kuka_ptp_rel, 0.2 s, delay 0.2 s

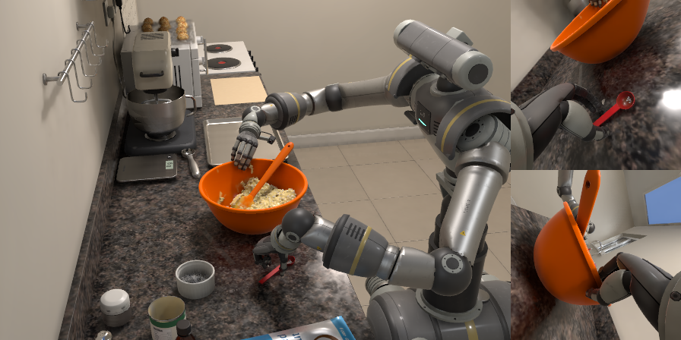R joints 65 55 -56 88 -39 48 79, 634 -161 1019, 44 55 -71, -11 81 57, 0, tips 13 29 104, 18 41 105, 4 43 105, -10 46 103, -23 39 91. L joints 54 48 -39 96 78 -70 -22, 604 206 932, -5 -5 -100, -61 79 -1, 34, tips 12 -16 105, 20 -62 105, 5 -62 105, -9 -34 56, -18 -33 50. Torso joints 236. Camera 766 1288 1769, -10 -88 -46, -99 13 -3

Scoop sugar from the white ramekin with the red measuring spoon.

L: PTP_REL {A1 -0.28, A2 -0.17, A3 -0.10, A4 -0.34, A5 -0.15, A6 0.35, A7 -0.34}
L: GRIP(33.6)
